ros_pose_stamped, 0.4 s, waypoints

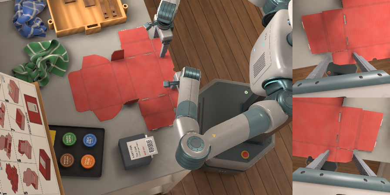R 541 -108 15, -2 5 -100, 38 -92 -5, 99. L 432 151 15, 2 -5 -100, 39 -92 5, 99. Base. Camera 672 849 1616, -6 -39 -92, -99 -11 11
right_pose: {position: {x: 0.5411, y: -0.1075, z: 0.0153}, orientation: {x: -0.980, y: -0.196, z: 0.005, w: 0.027}}
right_gripper: {position: 0.0989}
left_pose: {position: {x: 0.4315, y: 0.1507, z: 0.0152}, orientation: {x: 0.980, y: 0.198, z: 0.006, w: 0.026}}
left_gripper: {position: 0.0990}
base: {forward: 0.0000, left: 0.0000, turn_left: 0.000}

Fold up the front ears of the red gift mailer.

right_pose: {position: {x: 0.5364, y: -0.1020, z: 0.0153}, orientation: {x: -0.980, y: -0.199, z: -0.001, w: -0.002}}
right_gripper: {position: 0.0988}
left_pose: {position: {x: 0.4356, y: 0.1330, z: 0.0152}, orientation: {x: 0.980, y: 0.198, z: -0.001, w: -0.004}}
left_gripper: {position: 0.0989}
base: {forward: -0.0003, left: -0.0001, turn_left: -0.001}
